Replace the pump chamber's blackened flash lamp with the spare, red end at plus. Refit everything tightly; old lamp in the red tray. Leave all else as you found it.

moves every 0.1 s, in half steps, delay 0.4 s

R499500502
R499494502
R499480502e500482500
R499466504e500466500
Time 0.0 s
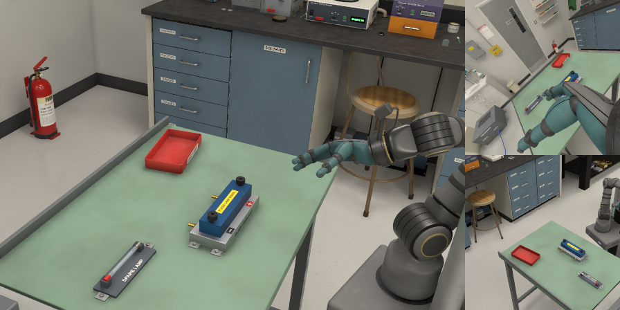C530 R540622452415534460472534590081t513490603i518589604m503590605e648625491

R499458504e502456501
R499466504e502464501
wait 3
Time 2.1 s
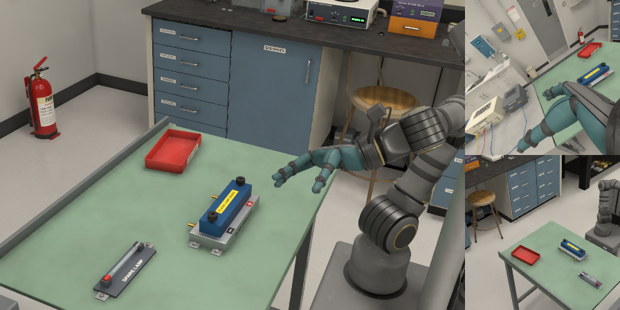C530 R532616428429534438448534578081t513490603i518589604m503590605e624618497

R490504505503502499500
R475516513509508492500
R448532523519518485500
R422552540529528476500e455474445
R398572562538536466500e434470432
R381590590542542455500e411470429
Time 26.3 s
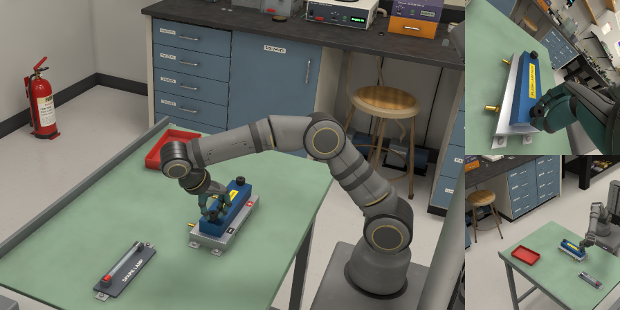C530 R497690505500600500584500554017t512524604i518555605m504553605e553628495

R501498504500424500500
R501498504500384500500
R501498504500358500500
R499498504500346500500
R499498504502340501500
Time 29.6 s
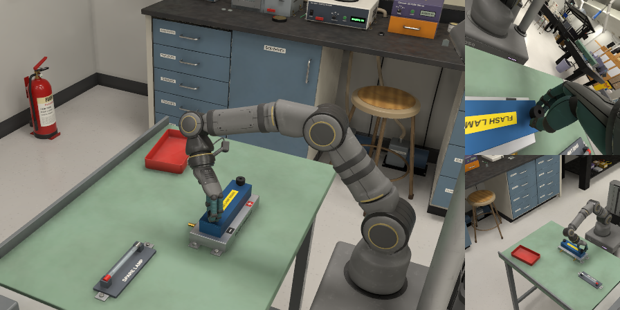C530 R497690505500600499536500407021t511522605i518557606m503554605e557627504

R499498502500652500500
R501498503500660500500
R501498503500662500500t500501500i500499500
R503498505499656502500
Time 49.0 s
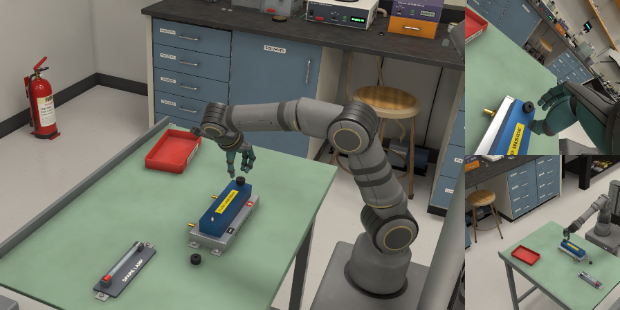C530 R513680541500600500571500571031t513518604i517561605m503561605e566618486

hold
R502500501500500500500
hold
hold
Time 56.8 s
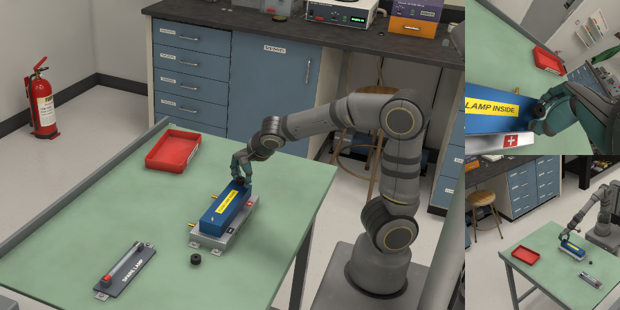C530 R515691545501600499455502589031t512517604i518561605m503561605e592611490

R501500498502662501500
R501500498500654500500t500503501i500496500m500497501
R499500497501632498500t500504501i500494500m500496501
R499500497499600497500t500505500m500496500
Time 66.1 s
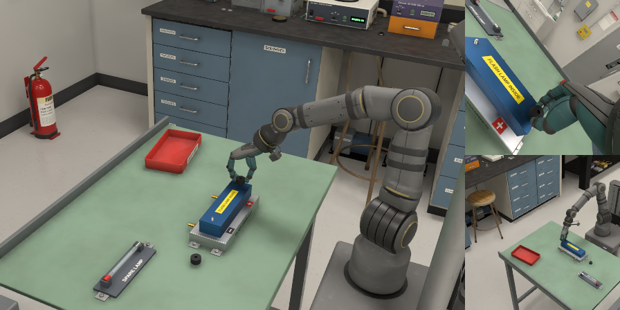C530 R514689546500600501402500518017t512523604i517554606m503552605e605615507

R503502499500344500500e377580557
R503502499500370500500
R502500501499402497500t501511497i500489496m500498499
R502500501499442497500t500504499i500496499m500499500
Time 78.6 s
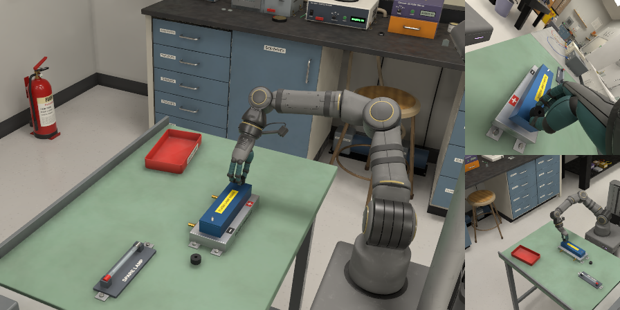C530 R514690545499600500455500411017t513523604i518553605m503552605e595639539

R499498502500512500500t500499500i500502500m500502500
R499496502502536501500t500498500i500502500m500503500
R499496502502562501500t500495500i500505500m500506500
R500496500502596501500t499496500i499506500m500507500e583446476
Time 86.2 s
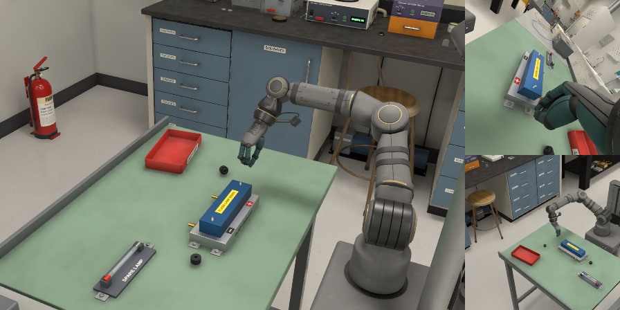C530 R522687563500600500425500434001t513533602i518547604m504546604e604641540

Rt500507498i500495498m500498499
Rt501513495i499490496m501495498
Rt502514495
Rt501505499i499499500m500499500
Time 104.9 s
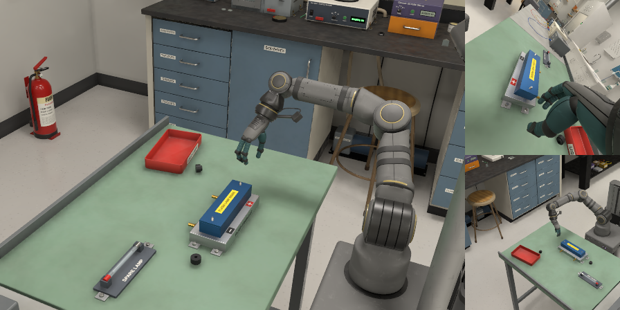C530 R522683563500600500424500435038t512514604i518565605m503564605e604640539

R515394511508532515500e530444445
R518372508511538518500e532432428
R516358501511544518500e528428414
R510352489513548519500e520424399
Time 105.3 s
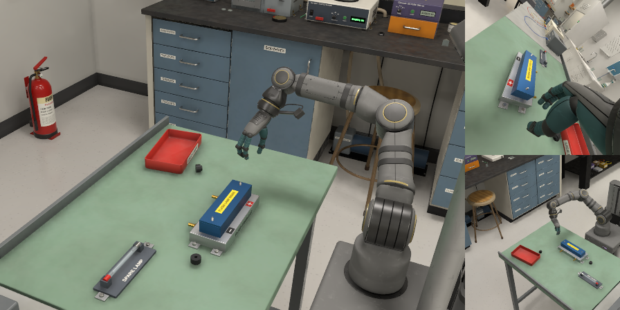C530 R522680564498600501421499438037t513515604i517564605m503564605e606638538

R497354476511552518500e503424385
R480368464509552518500e483428377
R457392457503552516500e459434373
R433426453498552514500e432444377
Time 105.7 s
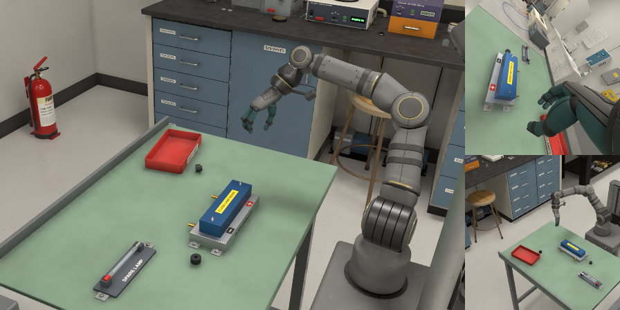C530 R525661566490599507411495454037t513515604i517564605m503564605e610629528

R409466458488554511500e408458388
R381508464477554512500e385474406
R361552476463556516500e367492430
R349594498451560520500e359510456
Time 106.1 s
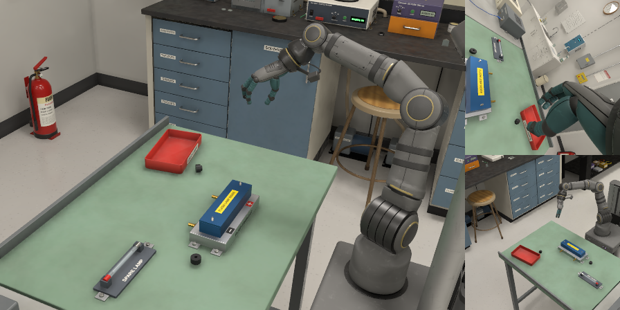C530 R522637560483597517402486484037t513515604i517564605m503564605e609617509

R354624529443566528500e364524486
R375642561440572535500e382532514
R407652588441578540500e403536534
R443656604443580539500e423538549
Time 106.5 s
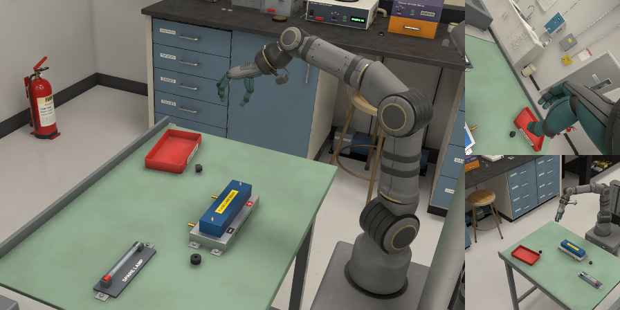C530 R503638554481598510403479516037t513515604i517564605m503564605e593611492

R477656610445582533500e440540556
R505652609449580528500e453538561
R523642598455576523500e466536559
R535628581460566519500e477530551
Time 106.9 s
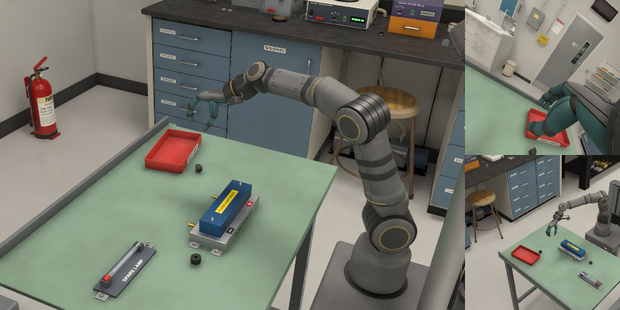C530 R483660562463592489422476558037t513515604i517564605m503564605e572616492

R537606562469556513500e486526544
R534580545476542509500
R522550528484528505500
hold
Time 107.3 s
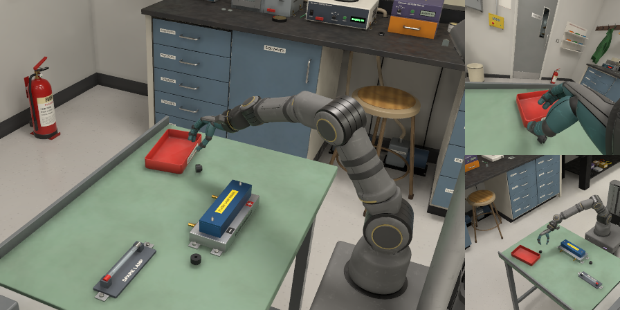C530 R482684578444582485458488590037t513515604i517564605m503564605e563622501

R504508506
hold
R500500500
hold
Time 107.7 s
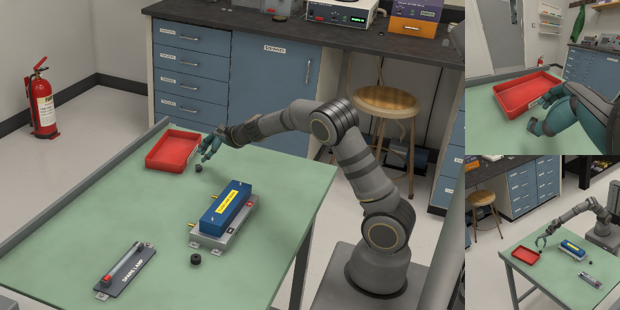C530 R487696586437577488480500598037t513515604i517564605m503564605e561626507

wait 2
R496516501500498500500
R490534499500496500500
R485546500
R484546499
R484538497500498500500
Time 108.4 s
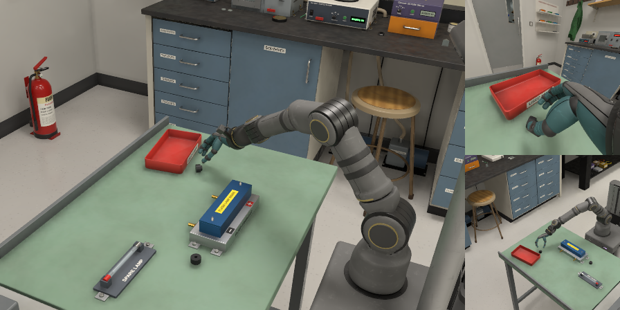C530 R487697586437576488482500598037t513515604i517564605m503564605e561626508

R488528498t500503500i500497500m500497500
R492518499t500505500i500495500m500495500
Ri500495500
Rt500504500i500494500m500495500
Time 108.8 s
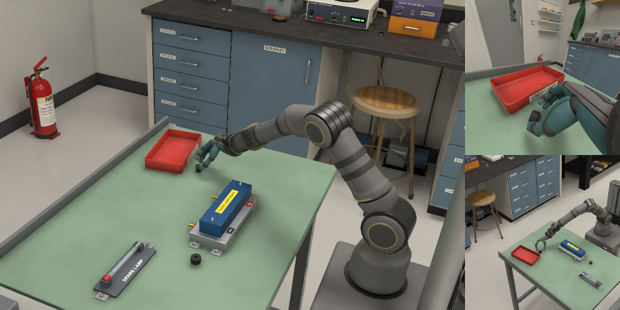C530 R486703586437576487480500598037t513515604i517564605m503564605e559629510

R500500500t500504500i500494500m500495500
Rt500504500i500494500m500495500
Rt500504500i500494500m500495500
Rt500499500i500499500m500495500
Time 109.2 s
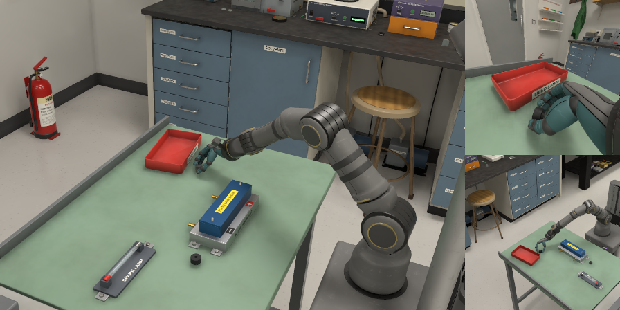C530 R484707586437576486479500598028t513519604i517559605m503560605e557631511

Rt500504499i500496499m500499499
Rt501511497i500493497m500498498
Rt501518495i500490496m501497498
Rt501518495i500490497
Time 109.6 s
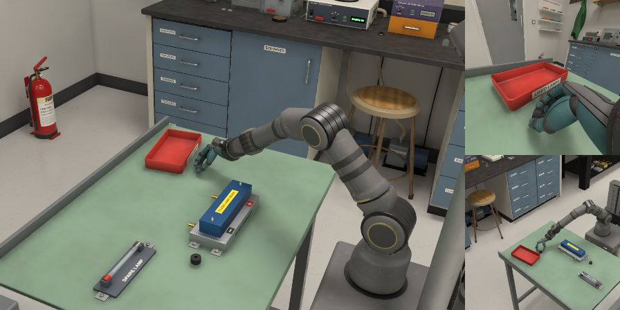C530 R484707586437576486479500598021t513521605i517554606m503555605e557631511

Rm500495499
Rm500495498
Ri499489496
hold
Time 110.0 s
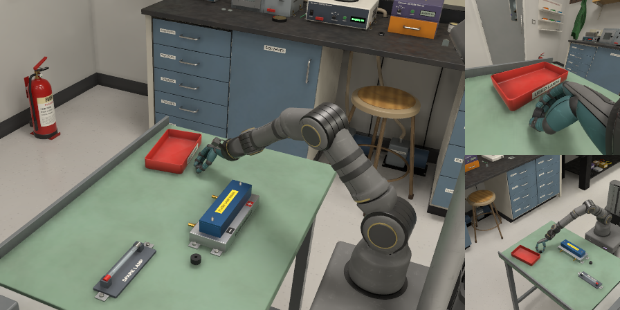C530 R484707585437576486479500598019t513522604i518553605m503554605e557631511

hold
R509486499
R520474496500498500500
R545470489500492500500
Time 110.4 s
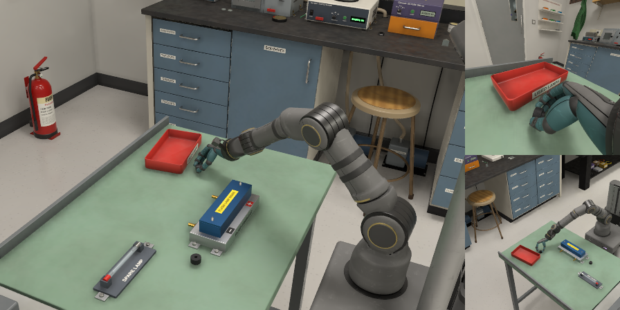C530 R484706585437576486479500598018t513523604i518553605m503554605e557631511

R568480484500488500500
R584490481500486500500
R586496480500486500500
R580498480500486500500
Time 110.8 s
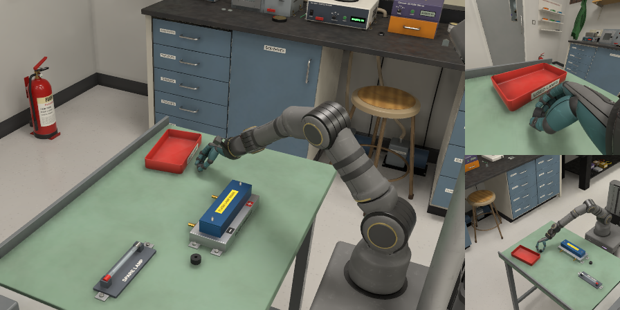C530 R486704585437576486479500598018t513523604i518553605m503554605e558630510

R576500480500488500500
R566502484500490500500
R557504485500490500500t503516495
R544512489
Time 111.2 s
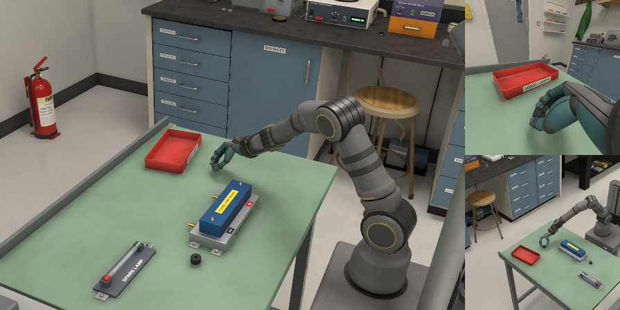C530 R498702582438576482472500596018t513523604i518553605m503554605e564624509

R532518493
R518522497
R509520499498498499500
hold
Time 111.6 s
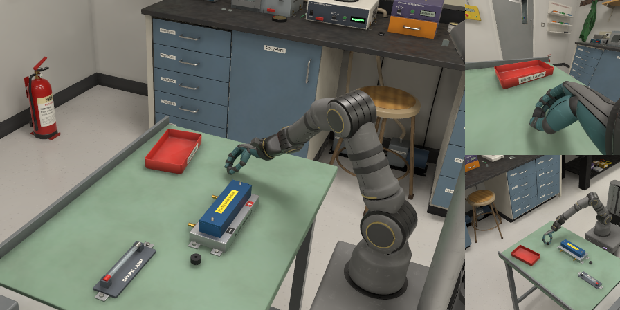C530 R509703579439576479466500594018t513523604i518553605m503554605e570621508

hold
hold
hold
Rt501512497i499492498m500496499
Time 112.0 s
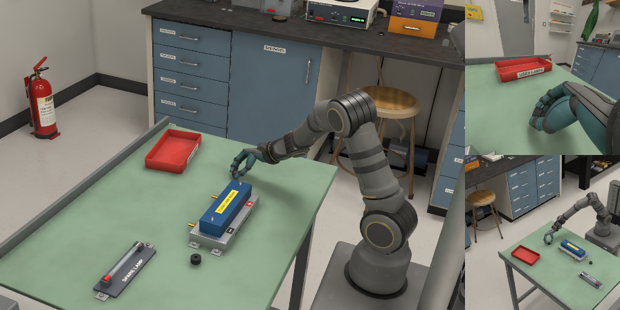C530 R512706578440576477465500594018t514523604i518553605m503554605e570621509

Rt500504499i500497499m500499499
Rt500499500i500501500m500501500
Rt500499500i500501500m500501500
Rt500498500i500502500m500502500
Rt500498500i500502500m500503500
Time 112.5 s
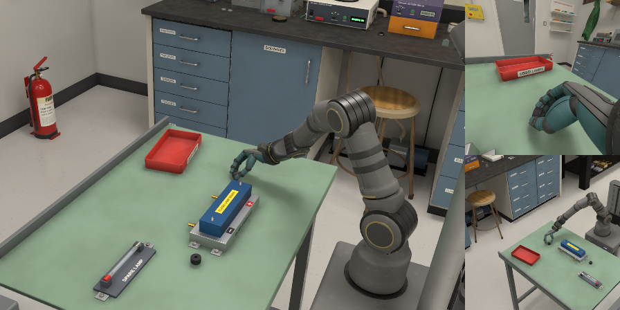C530 R512706578440576477465500594019t514523604i518553606m503554605e570621509

Rt500495500i500507500m500506500
Rt500494500i500508500m500507500
Rt499496500
hold
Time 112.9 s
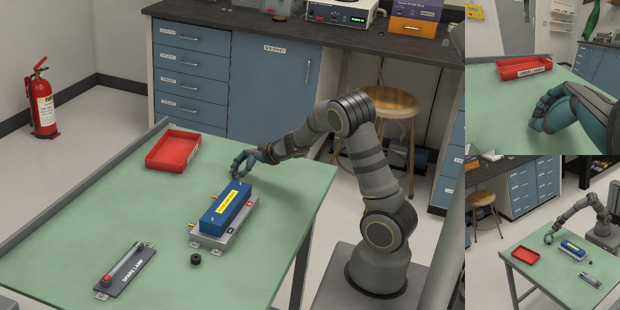C530 R512706578440576477465500594023t514520604i518555606m503556605e570621509

hold
hold
R500500500501500496500
R498500499507500485500
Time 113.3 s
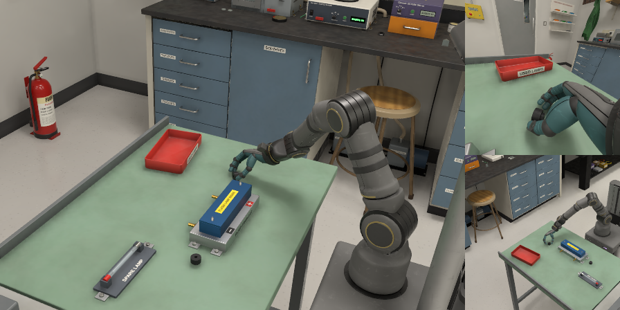C530 R512706578440576477465500594036t513515604i518564606m503564605e570621509

R494500498512500468500
R490498497518500449500e487490462
R489496496523500434500e460500441
R488498498529500423500e421520418
R485498500534500414500
R484496499538500407500m500501501
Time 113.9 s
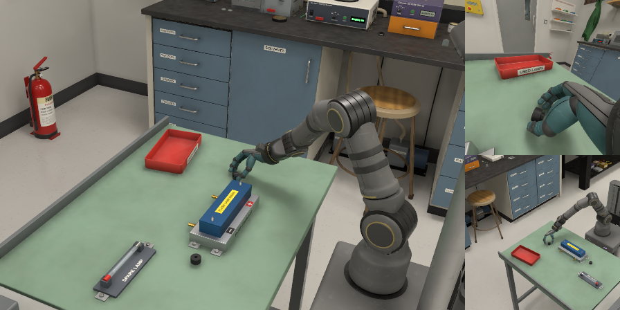C530 R512707578445581479464500593036t513515604i518564606m503564605e570621508

R482496498543500400500
R482494496545500393500
R483498494544500395500
R487502494539500405500
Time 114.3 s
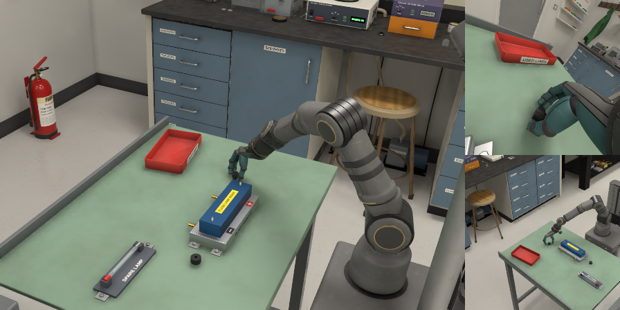C530 R511708578480597490464502593036t513515604i518564606m504563604e560623497

R491504495530500426500
R495506496522500446500
R498504499513500466500
hold
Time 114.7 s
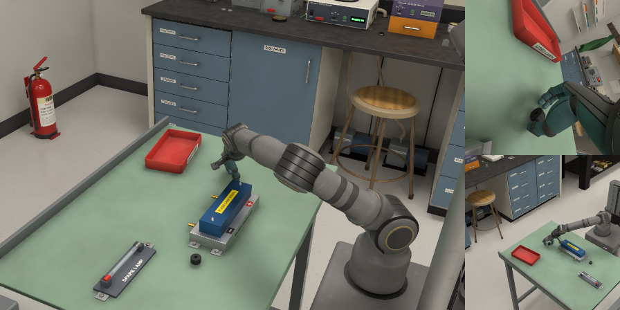C530 R511707578534593512464501593037t513515604i518564606m504564605e539644480

hold
hold
hold
R501502496
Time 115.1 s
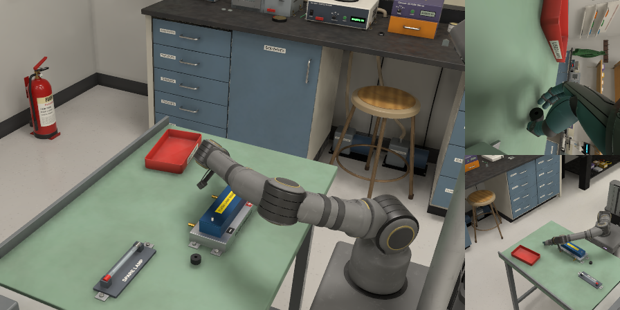C530 R510707578564573525464500593037t513515604i518564606m504564605e533660477

R502502494t500503500i500496500m500497500
R502500492t500505500i500494500m500495500
R503500497t500505500m500495500
Rt500504500i500494500m500494500
Rt500504500i500494500m500494500
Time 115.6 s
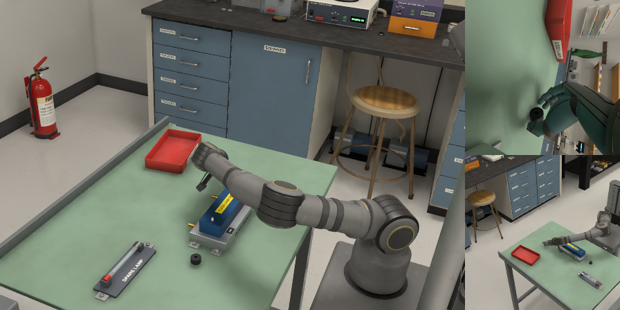C530 R510707578566571526464500593037t513515604i518564606m504564605e533661477

Rt500504500i500494500m500494500
Rt500504500i500494500m500494500
Rt500501499i500497499m500499499
Rt500507498i499494498m500498499
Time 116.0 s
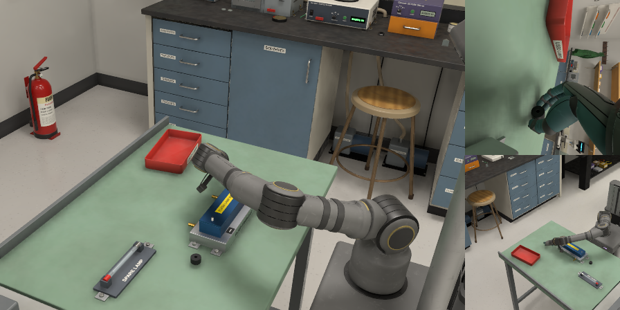C530 R511707577566571526464500593026t513520604i518557606m504559606e533661476

Rt501514496i499491497m500497498
Rt501516496m500496498
Rt501512498i500493498m500497499
hold
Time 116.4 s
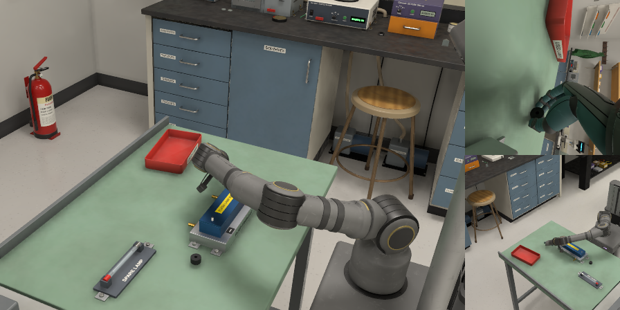C530 R511707577566571526464500593021t513520605i518553606m504554606e533661476

hold
Rt501511497
hold
hold
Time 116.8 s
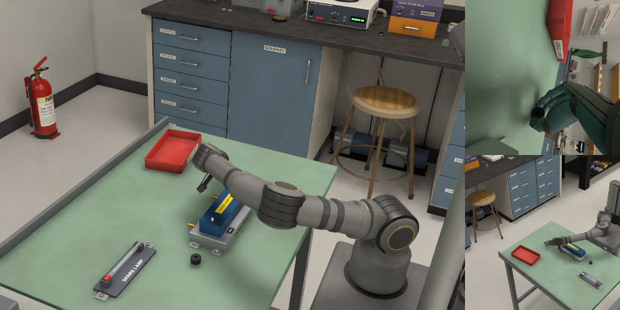C530 R511708577566571525464500593019t513522604i518553606m503554605e533661476

R502488501493494515500
R504476499486488531500
R513466498473480552500
R521468494460474565500
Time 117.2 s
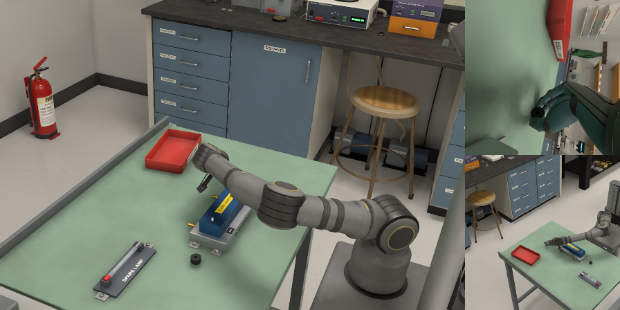C530 R511707577566571525464500593019t513522604i518553606m503554605e533661476

R533476490444470576500
R541488484434468582500t501512497i499492497m500496498e659320612
R543492478431466583500t501513496i499491497e672356631
R541490477434468582500t502515495i499490496m500495498e652410622
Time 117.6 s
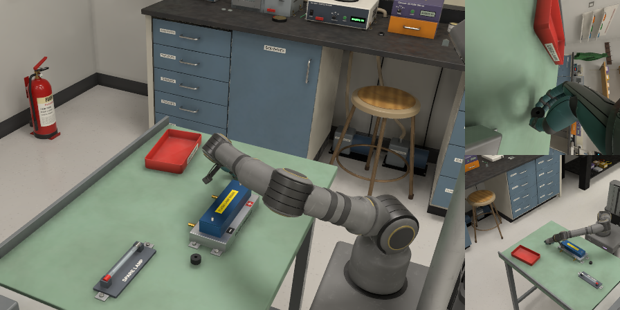C530 R511704576551583523458501591019t513522604i518553606m503554605e536652475

R536486480439468577500t502516495i499489496
R532486485443470572500
R527492488449474566500
R524498491454476559500
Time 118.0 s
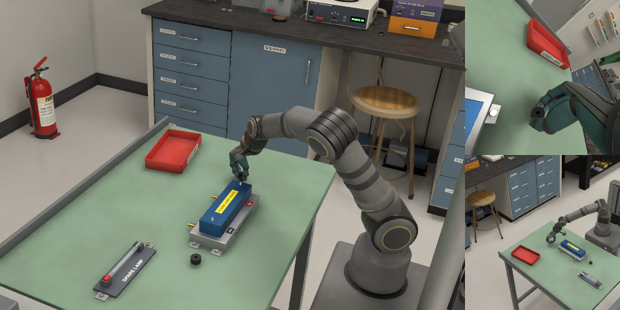C530 R516705573509599494441510580019t513522604i518553605m503554605e557624490

R521502492458480552500
R518506495462482545500
R514514494472488533500
R512520495482492524500t501513497i500491497m501496499
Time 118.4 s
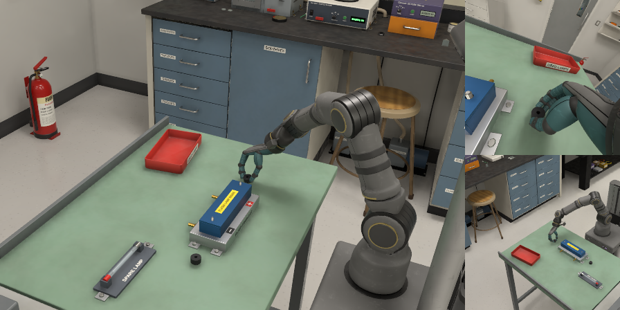C530 R520703569476590463426508566018t513522604i517553605m503554605e571619505

R508524494490496511500t500510498i500492498m501497499
R505522497
R501516498i500493498m500497499
Rt501512497
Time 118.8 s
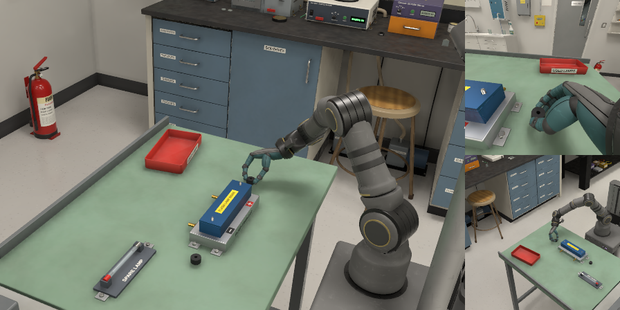C530 R523704567461574445419501558018t513522604i517553605m503554605e571624516

hold
R500502500
hold
hold
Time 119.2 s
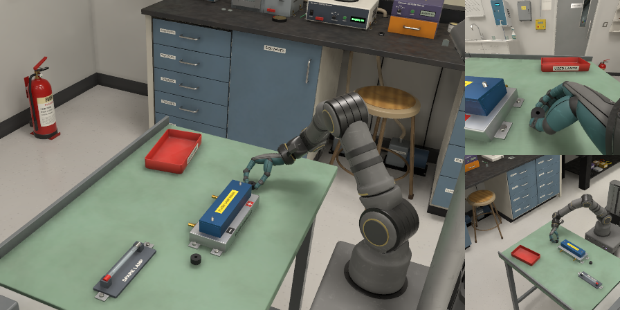C530 R523707566460571442418500557019t512522604i518553605m504554605e570627519

Rt500506499i500496499m500498500
Rt499500500i500499500m500499500
Rt500499500i500501500m500501500
Rt500498500i500502500m500502500
Rt500498500i500502500m500503500
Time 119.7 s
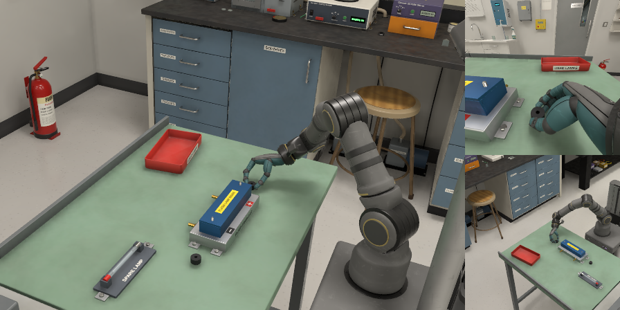C530 R523707566460571442418500557019t513522604i518553605m503554605e570627519

Rt500498500i500503500m500504500
Rt500493500i500509500m500510500
Rt500495500m500511500
Rt500497500m500510500
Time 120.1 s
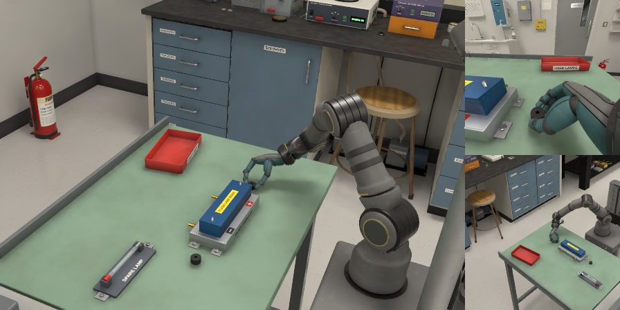C530 R523707566460571442418500557022t513520605i518555606m504555605e570627519

Rm500507500
Ri499501500
Rm500502501
hold
